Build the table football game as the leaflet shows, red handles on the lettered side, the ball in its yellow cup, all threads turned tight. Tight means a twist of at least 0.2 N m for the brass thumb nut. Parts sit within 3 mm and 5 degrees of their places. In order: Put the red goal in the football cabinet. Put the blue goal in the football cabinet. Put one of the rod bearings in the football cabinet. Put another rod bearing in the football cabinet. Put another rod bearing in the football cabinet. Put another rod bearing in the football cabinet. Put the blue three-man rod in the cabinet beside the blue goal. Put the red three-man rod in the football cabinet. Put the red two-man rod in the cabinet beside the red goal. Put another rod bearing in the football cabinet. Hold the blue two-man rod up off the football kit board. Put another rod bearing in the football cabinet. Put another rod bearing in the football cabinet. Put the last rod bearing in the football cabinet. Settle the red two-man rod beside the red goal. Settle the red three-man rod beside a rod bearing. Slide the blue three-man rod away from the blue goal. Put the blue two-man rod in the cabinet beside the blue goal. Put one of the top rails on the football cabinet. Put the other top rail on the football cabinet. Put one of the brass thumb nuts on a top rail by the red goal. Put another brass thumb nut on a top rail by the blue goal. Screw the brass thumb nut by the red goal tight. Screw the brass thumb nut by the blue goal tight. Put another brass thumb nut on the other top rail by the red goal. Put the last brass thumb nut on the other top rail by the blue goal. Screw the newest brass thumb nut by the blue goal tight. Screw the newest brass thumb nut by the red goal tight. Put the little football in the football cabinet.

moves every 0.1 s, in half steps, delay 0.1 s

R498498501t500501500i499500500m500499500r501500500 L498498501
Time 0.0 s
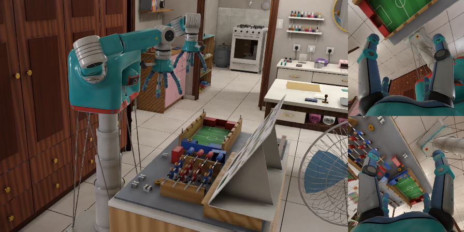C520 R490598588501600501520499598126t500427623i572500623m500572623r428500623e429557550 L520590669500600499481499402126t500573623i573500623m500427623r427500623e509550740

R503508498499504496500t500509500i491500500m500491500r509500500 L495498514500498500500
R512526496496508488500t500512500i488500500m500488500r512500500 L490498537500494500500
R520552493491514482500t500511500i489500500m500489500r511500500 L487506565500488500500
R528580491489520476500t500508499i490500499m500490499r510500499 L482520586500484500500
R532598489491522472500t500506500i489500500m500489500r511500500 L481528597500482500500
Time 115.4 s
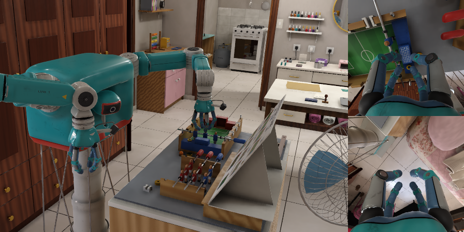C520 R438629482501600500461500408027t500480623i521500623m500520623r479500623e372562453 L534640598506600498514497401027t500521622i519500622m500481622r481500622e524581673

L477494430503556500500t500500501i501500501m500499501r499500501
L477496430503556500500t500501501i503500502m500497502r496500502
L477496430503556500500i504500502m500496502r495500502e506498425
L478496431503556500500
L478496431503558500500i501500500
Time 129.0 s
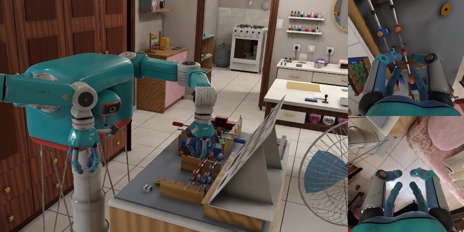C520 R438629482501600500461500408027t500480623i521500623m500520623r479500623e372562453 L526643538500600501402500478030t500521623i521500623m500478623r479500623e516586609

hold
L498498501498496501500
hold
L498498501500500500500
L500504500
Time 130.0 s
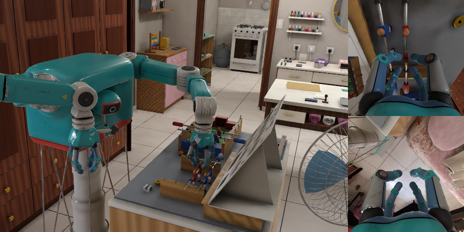C520 R438629482500600500461500408027t500480623i521500623m500520623r479500623e372562453 L527651537500600500408500462030t500521623i521500623m500478623r479500623e515591609

L497518500
L498508501
hold
hold
Lt500496500i495500500m500505500r505500500
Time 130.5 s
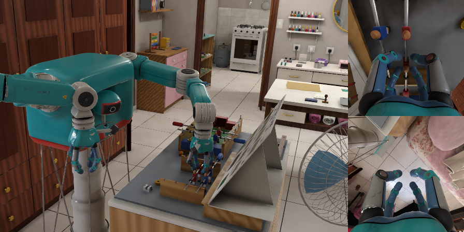C520 R438629482500600500461500408027t500480623i521500623m500520623r479500623e372562453 L527656537500600500408500461030t500521623i521500623m500478623r479500623e515593608

hold
Lt500496500i495500500m500505500r505500500
Lt500496500i495500500m500505500r505500500
Lt500496500i495500500m500505500r505500500
Lt500497500i499500500m500505500r506500500
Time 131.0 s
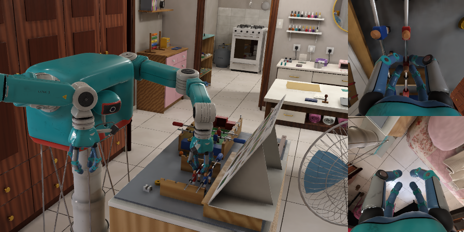C520 R438629482501600500461500408027t500480623i521500623m500520623r479500623e372562453 L527656537500600500408500461020t500517623i516500624m500484623r484500624e515593608

Lt500499500i498500499m500502499r502500499
Lt500496498i492500496m500506497r507500496
Lt500493496i488500494m500510494r511500494
Lm500510495
L498486501r510500495
L498468501m500508496
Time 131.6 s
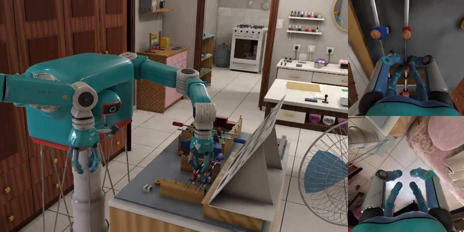C520 R438629482500600500461500408027t500480623i521500623m500520623r479500623e372562453 L527656537500600500408500461016t500515623i515500623m500486623r486500623e515593608

L500452500
L497444500
L498442501t500493497i489500495m500510495r511500495
L498444501t500492496i487500494m500511494r512500494
L500444503t500491496i486500493m500512494r513500493
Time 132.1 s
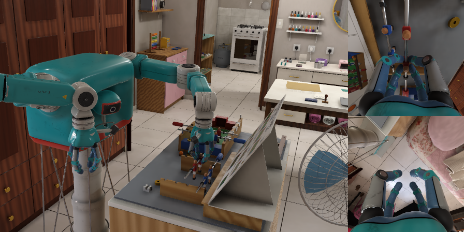C520 R438629482500600500461500408027t500480623i521500623m500520623r479500623e372562453 L527645537500600500408500461016t500515623i515500623m500486623r486500623e515587609

L502444509502496499500
L504448525502490499500
L506454545500482500500
L514466565498474501500
L517480580500466500500
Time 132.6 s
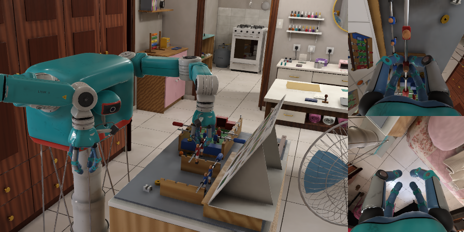C520 R438629482501600500461500408027t500480623i521500623m500520623r479500623e372562453 L528631542500600500411500455015t500515623i514500623m500486623r486500623e518580614

L517488585500464500500
L515490586500464500500
L516490588501462502500
L518490587501462502500
L518490587500464500500
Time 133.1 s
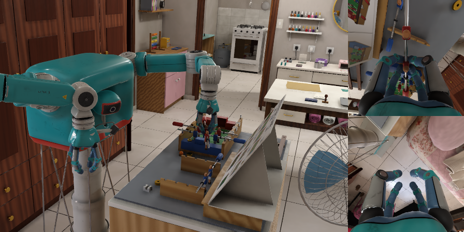C520 R438629482500600500461500408027t500480623i521500623m500520623r479500623e372562453 L533628565500600500431500428015t500515623i514500623m500486623r486500623e526577637

L517490585500464500500
L516492588500464500500
L516494588501464502500
L518494587501464502500
L517494585502462499500
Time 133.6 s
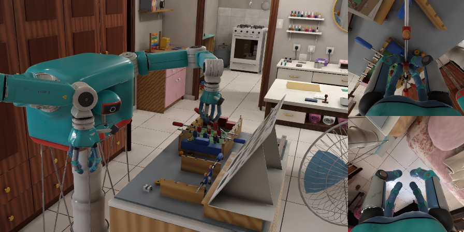C520 R438629482500600500461500408027t500480623i521500623m500520623r479500623e372562453 L538626588500600499459499409015t500515623i514500623m500486623r486500623e526576660

L517494585502464499500
L518496587500464500500
L518498587500464500500e471488572
L518500587501464502500
L517500585501464502500
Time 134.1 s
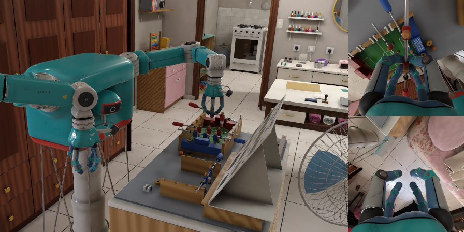C520 R438629482500600500461500408027t500480623i521500623m500520623r479500623e372562453 L544626614500600500496500400015t500515623i514500623m500486623r486500623e519573684

L517502585500462500500
L518502587500462500500
L518502587500464500500
L517502585500464500500
L517502585502464499500
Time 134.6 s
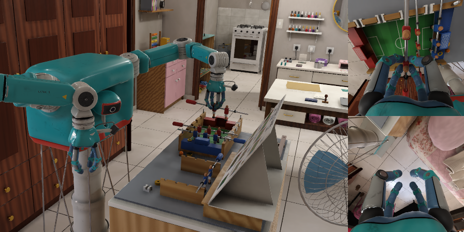C520 R438628482500600500461500408027t500480623i521500623m500520623r479500623e372562453 L549627635500600499527499404015t500515623i514500623m500486623r486500623e511573697

L518504587502464499500
L518504587500464500500
L515512584500470500500
L515526579500482500500i486501493m501512494r513501493
L511540562500500500500i487501493m501512494r513501493
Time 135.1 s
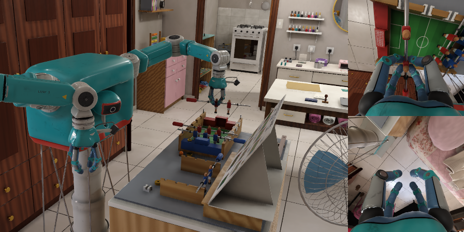C520 R438628482501600500461500408027t500480623i521500623m500520623r479500623e372562453 L554630658500600499556500417015t500515623i514500623m500486623r486500623e501572707

L506552535500518500500t500491495i487501493m501512494r513501493
L504554515500530500500i486501493m501512494r513501493
L501550504500532500500i487501493m501512494r513501493
L498534501500524500500i487501494m501512495r513501494e506502495
Li487501494m501512495r513501494e502500499
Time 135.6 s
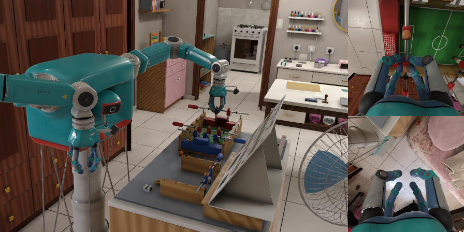C520 R438629482500600500461500408027t500480623i521500623m500520623r479500623e372562453 L556643667500600499543499410015t500515622i514500623m500486623r486500623e499575710

L499498498i487501493m501512494r513501493
Li486501493m501512493r513501493
Li486501493m501512493r513501493
L498500504i486501494m501512494r513501494
L495504514501500502500i486501493m501512494r513501493
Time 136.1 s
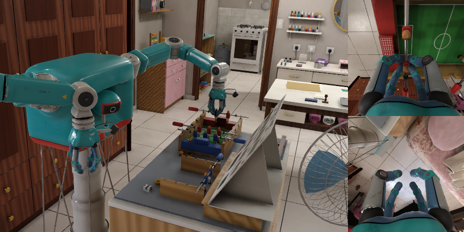C520 R438629482501600500461500408027t500480623i521500623m500520623r479500623e372562453 L556645667500600499539500408015t500515622i514500623m500486623r487500623e500575710

L496508521502498503500i486501493m502512494r513501493
L497510522i486502493m502512494r513502493
L496510518500498503500i486502493m502512494r513502493
L497512510i486502493m502512494r513502493
L500512503i486502493m502512494r513502493
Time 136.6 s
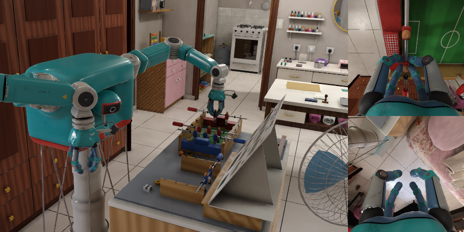C520 R438629482500600500461500408027t500480623i521500623m500520623r479500623e372562453 L555648671498600500540501408015t500515622i514500623m500486623r487500623e499575710

L499514498i486502493m502512494r513502493
L499510498i486502493m502512494r513502493
Li486502493m502512494r512502494
L498500501i487502493m502512494r513502493
Li487502493m502512494r513502493
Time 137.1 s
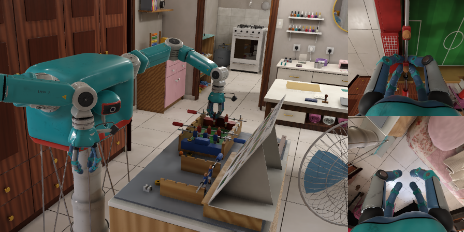C520 R438629482501600500461500408027t500480623i521500623m500520623r479500623e372562453 L555651671497600500540501408015t500515622i514500623m500486623r487500623e499577710

Li487502494m502512494r513502493
Lt500496498i493501497m501506497r507501497
Lt500500501i500500501m500501500r501500500
Lt500501500i501500500m500498500r499500500
Lt500502500i503500500m500497500r498500500
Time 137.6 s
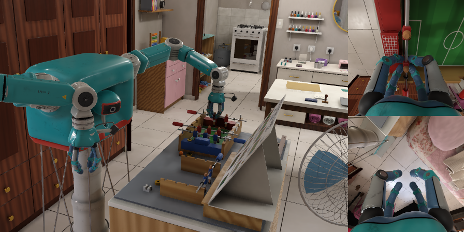C520 R438629482501600500461500408027t500480623i521500623m500520623r479500623e372562453 L555651671498600500540501408017t500516623i514500623m500486623r486500624e499576710

Lt500503499i504500500m500496500r497500499
Lt500506499i509500500m500493500r492500499
Lt500507500i511500501r492500499
Lt500504500i512500501m500495500r495500500
Li511500502
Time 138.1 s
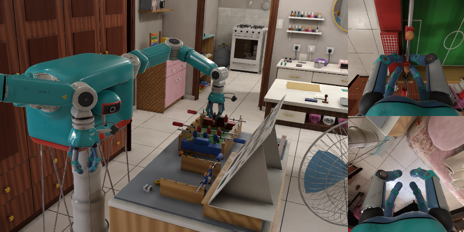C520 R438629482501600500461500408027t500480623i521500623m500520623r479500623e372562453 L555651671497600500540501408029t500522623i517500621m500480623r479500623e499577710

Li511500503
L500488500
L500468500i508500503
L496454491500502500500i502500501
L486452475500506500500i496500500
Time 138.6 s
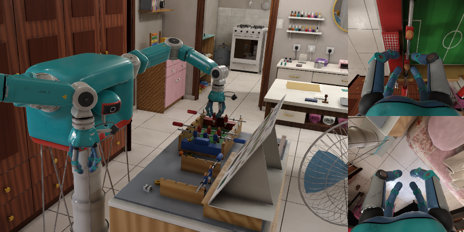C520 R438629482500600500461500408027t500480623i521500623m500520623r479500623e372562453 L555649671497600500540501408034t500524623i529500624m500477623r477500623e499576710

L475462451500512500500t500496500i493500499m500504500r504500500
L461478424499518498500i493500499
L453490408499520498500i494500499m500503500
L451494402499522498500i495500498m500504498r504500498e530500473
L450496400499522498500t500495498i490500496m500509496r509500496
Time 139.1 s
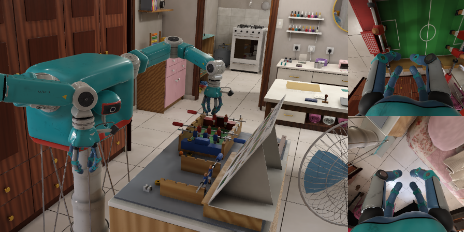C520 R438628482501600500461500408027t500480623i521500623m500520623r479500623e372562453 L548641656499600500528501404027t500520623i522500623m500480623r480500623e500574709

L451494402497522500500t500499500i499500500m500502500r501500500
L449494403497522500500t500497499i496500499m500504499r504500499
L449496403499522498500t500502501i503500502m500495502r495500502
L450496400499522498500t500502501
L450494400499522498500e549510428
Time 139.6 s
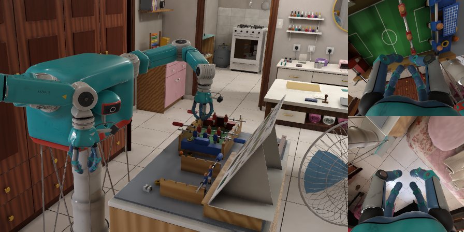C520 R438628482501600500461500408027t500480623i521500623m500520623r479500623e372562453 L533640627500600499506499400021t500518622i517500622m500484622r484500622e514577694

L451496402499522498500m500498501r498500501e547508419
L451496402499522498500e543508415
L451496402499522498500
L449498403499522498500
L451498402499522498500
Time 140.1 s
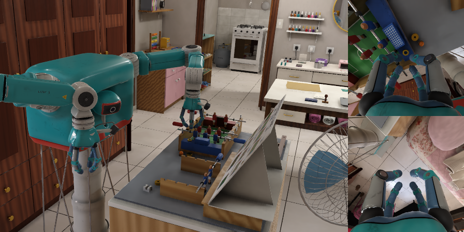C520 R438629482500600500461500408027t500480623i521500623m500520623r479500623e372562453 L521640602501600499487499401026t500519623i519500623m500480623r480500623e523579675

L451498402499522498500
L448498401499522498500
L448500401499522498500
L449500403499522498500
L451500402499522498500e484496392
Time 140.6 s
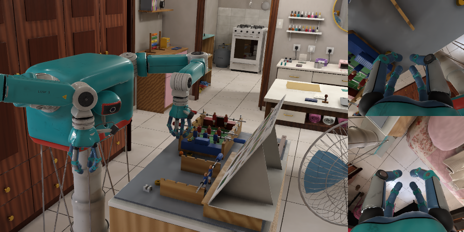C520 R438629482501600500461500408027t500480623i521500623m500520623r479500623e372562453 L507640576502600498467499406026t500519623i519500623m500480623r480500623e527582646

L451500402499522498500e475498391
L448500401498524497500
L449500403498522497500
L451502402499522498500
L451502402499522498500
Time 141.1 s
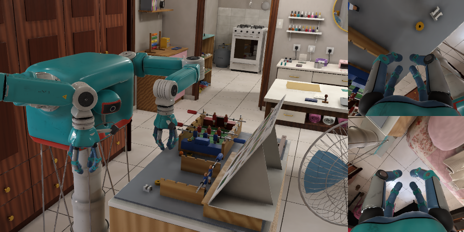C520 R438629482500600500461500408027t500480623i521500623m500520623r479500623e372561453 L494641549503600497448499415026t500519623i519500623m500480623r480500623e520582617

L448502401498522497500
L455514414498514497500
L466536435499502498500
L480556460499492498500
L490566483497482500500
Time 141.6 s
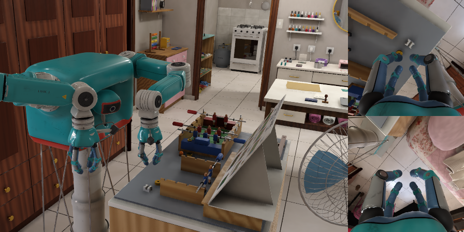C520 R438629482501600500461500408027t500480623i521500623m500520623r479500623e372561453 L482645525504600497436500423026t500519623i519500623m500480623r480500623e504585595

L496564495497478500500
L498556501498480501500
L498538501498488501500
L498516501
hold
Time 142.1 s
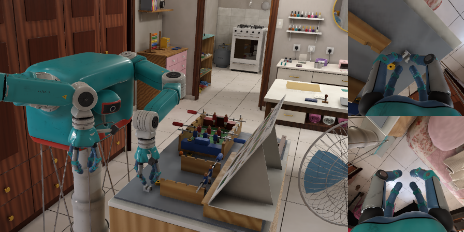C520 R438629482501600500461500408027t500480623i521500623m500520623r479500623e372561453 L481661523504600496449499414026t500519623i519500623m500480623r480500623e501594592

hold
hold
L500508500500498500500
L501520502
L500524500
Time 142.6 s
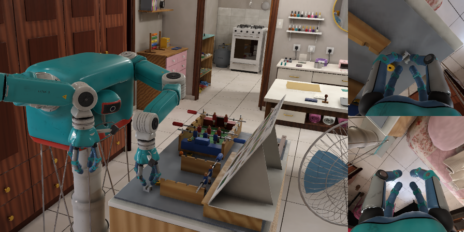C520 R438628482501600500461500408027t500480623i521500623m500520623r479500623e372561453 L481663523505600496450499413026t500519623i519500623m500480623r480500623e501595592

L500522500t500496500i497500500m500504500r504500500e498526504
L498512501t500495500i496500500m500505500r505500500
L498502501m500505500r505500500
Lt500495500i496500500m500506500r505500500
Lt500495500i496500500m500506500r505500500
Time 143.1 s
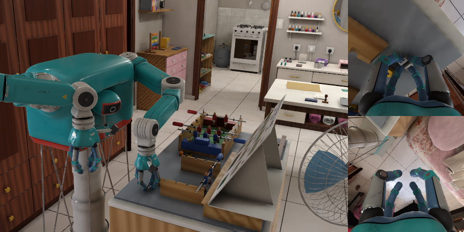C520 R438628482501600500461500408027t500480623i521500623m500520623r479500623e372562453 L481667523505600496450499413018t500515623i516500623m500484623r484500623e500599592

Lt500501500i498500500m500501500r501500500
Lt500497498i495500498m500506497r506500497
Lt500495497i493500496m500508495r508500495
L500496500i494500497r507500496
L500480500
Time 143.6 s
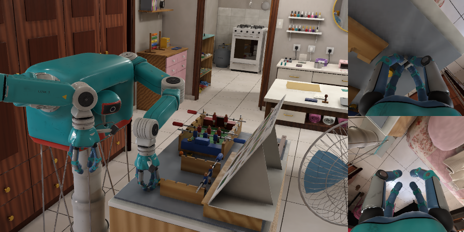C520 R438629482501600500461500408027t500480623i521500623m500520623r479500623e372562453 L481667523505600496450499413015t500514623i515500623m500486624r486500623e500599592

L498460501t500496498
L498448501
L498444501
L500444500
L500444500
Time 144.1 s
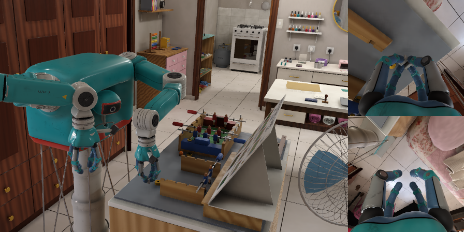C520 R438629482500600500461500408027t500480623i521500623m500520623r479500623e372562453 L481658523505600496450499413014t500514623i514500623m500486623r486500623e502594593

L498444501500498500500
L499444506
L504446512500492500500
L509452526500484503500
L516462548499470506500
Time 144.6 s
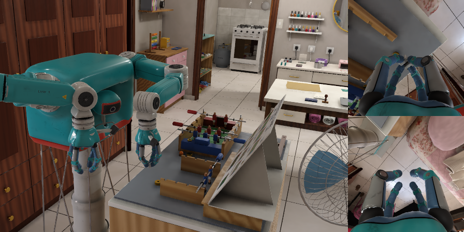C520 R438629482501600500461500408027t500480623i521500623m500520623r479500623e372562453 L481643524505600496453499412014t500514623i514500623m500486623r486500623e503585594

L525472569501456504500
L529484581501448504500
L529490586501444504500
L531494587502444506500
L531494587502444506500
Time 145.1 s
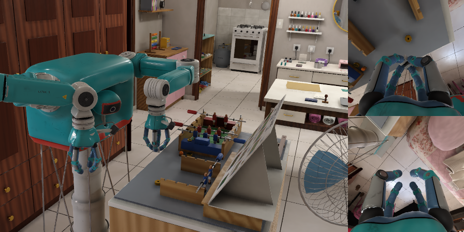C520 R438629482501600500461500408027t500480623i521500623m500520623r479500623e372562453 L488637542502600497491497400014t500514623i514500623m500486623r486500623e516582610

L529496586502444506500
L529496586502444506500
L529496586504444505500i494501497m500506497
L529496586505444506500
L529496586505446506500
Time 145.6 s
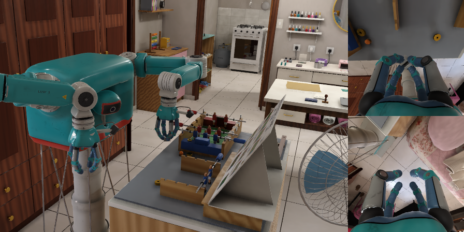C520 R438629482501600500461500408027t500480623i521500623m500520623r479500623e372562453 L497636565498600498542499409014t500514623i514500623m500486623r486500623e525582633

L531498584505446504500
L531498584505444504500
L529500586505444504500
L531500587506444505500
L529500586506446505500
